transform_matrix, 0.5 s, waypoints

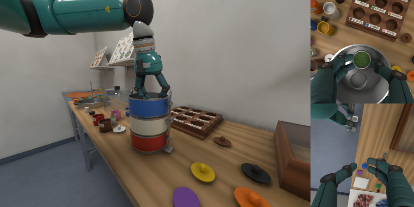R 290 -296 283, -1 0 -100, 97 24 -1, 24, tips 0 -21 145, 12 20 146, -12 20 147. L 413 323 158, 28 8 -96, 27 -96 -1, 35, tips 0 26 145, 12 -28 147, -12 -23 146. Base. Head 46 14. Camera 173 67 231, 68 70 -25, 72 -70 0
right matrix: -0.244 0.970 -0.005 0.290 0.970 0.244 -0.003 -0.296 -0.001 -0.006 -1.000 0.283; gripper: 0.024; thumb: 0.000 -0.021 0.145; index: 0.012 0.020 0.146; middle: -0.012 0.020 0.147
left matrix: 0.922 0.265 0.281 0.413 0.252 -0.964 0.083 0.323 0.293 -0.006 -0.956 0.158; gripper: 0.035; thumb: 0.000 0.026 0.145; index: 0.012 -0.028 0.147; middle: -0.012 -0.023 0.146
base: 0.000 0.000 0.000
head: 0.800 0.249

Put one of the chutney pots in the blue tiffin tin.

right index: 0.012 0.021 0.147
left matrix: 0.922 0.265 0.282 0.413 0.252 -0.964 0.083 0.323 0.294 -0.005 -0.956 0.156; gripper: 0.039; thumb: 0.000 0.028 0.145; index: 0.012 -0.030 0.147; middle: -0.012 -0.025 0.146
head: 0.799 0.249
